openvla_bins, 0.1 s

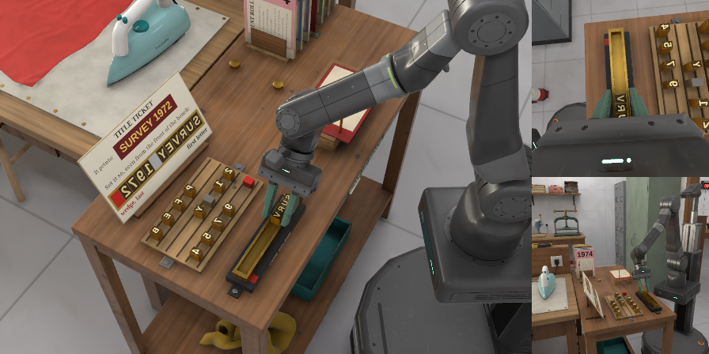R 21 75 1276, -26 88 40, -87 -39 30, 32. Base. Camera 1124, -1 -60 -80

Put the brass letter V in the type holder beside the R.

128 126 125 128 128 128 74 128 128 128
